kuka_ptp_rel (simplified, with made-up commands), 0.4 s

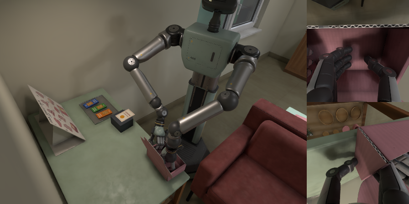R joints 71 25 -121 97 -14 -50 64, 565 -40 805, 63 20 -75, 18 90 39, 9, tips 0 -8 142, 23 13 145, 0 19 144, -23 20 144. L joints 78 6 -115 52 -60 5 22, 617 85 801, 3 -2 -100, 47 88 0, 30, tips 0 25 145, 23 -22 146, 0 -23 146, -23 -24 147. Torso joints 814. Base. Camera 1218 288 1824, -66 -37 -65, -53 84 7

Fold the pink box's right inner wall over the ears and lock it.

R: PTP_REL {A1 0.17, A2 -2.84, A3 -5.57, A4 -0.78, A5 8.31, A6 -5.19, A7 -3.37}
R: GRIP(0.0)
L: PTP_REL {A1 -0.01, A2 -0.19, A3 -0.06, A4 -0.42, A5 -0.05, A6 0.25, A7 -0.16}
L: GRIP(32.4)
L: SET_index({index_x 0.0, index_y -2.2, index_z -0.6})
L: SET_middle({middle_x 0.0, middle_y -0.9, middle_z -0.1})
